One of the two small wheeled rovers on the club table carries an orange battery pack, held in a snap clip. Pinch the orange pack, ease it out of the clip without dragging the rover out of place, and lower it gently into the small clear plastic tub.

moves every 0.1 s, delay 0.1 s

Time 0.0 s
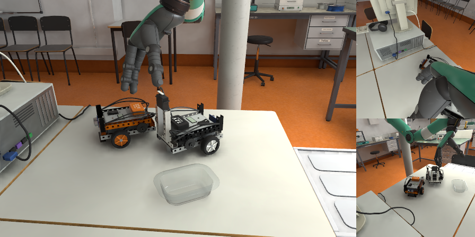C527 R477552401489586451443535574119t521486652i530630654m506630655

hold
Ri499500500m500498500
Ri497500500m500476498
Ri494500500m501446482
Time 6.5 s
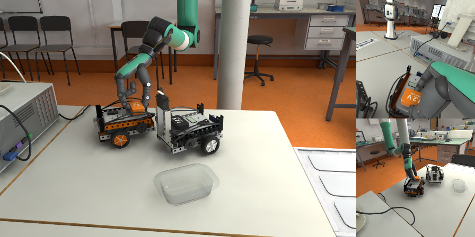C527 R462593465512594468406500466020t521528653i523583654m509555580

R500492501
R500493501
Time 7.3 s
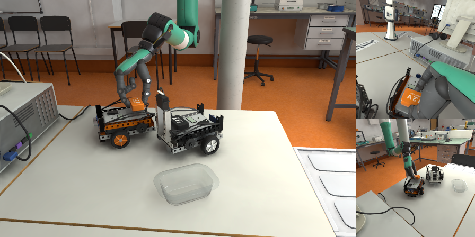C527 R462589464512594468406500466020t521528653i523583654m509556578

R499469492
R497461483
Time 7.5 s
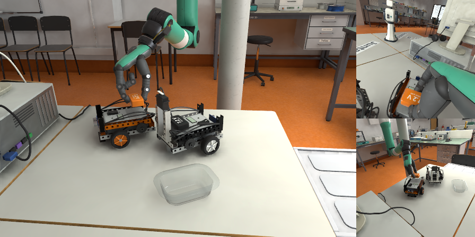C527 R462584464512594468406500466020t521528653i523583654m509556578

R495463471
R494470462
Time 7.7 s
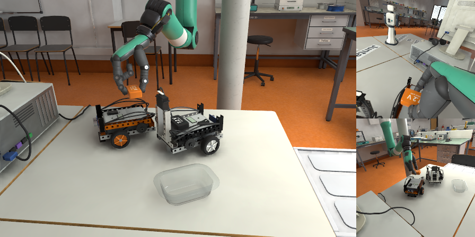C527 R461576459512594468406500466020t521528653i523583654m509556578

R493480455
R493489451500499500500
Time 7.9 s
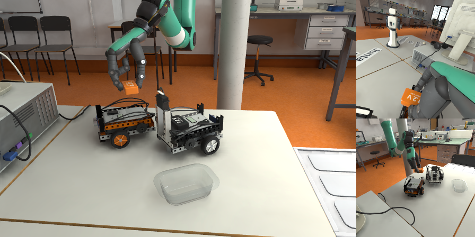C527 R460570450512594468406500466020t521528653i523583654m509556578

R495496449
R498500449
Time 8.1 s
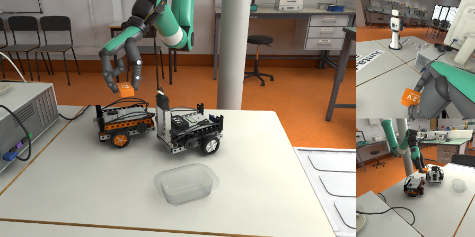C527 R458568439512594469406501465020t521529653i523583654m509556578

R504504449
R510508451499499500500
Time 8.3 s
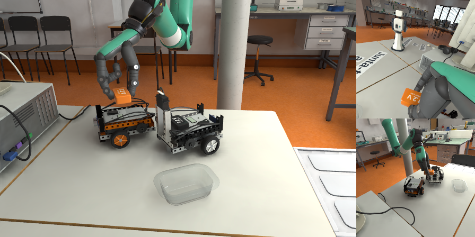C527 R458569427512594469406501465020t521529653i523583654m509556578

R518512455
R525515459
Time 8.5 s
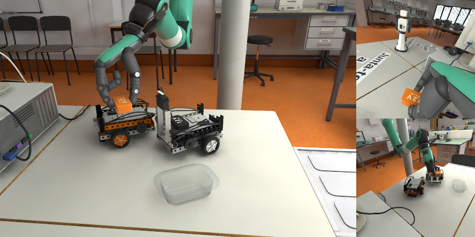C527 R463572414513594469407501464020t521529653i523583654m509556578

R533518464
R537520469499499501500
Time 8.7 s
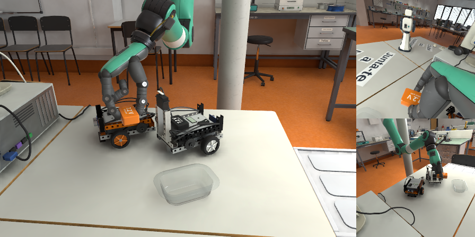C527 R470576406513594469407501464020t521529653i523583654m509556578

R539521474
R541522476
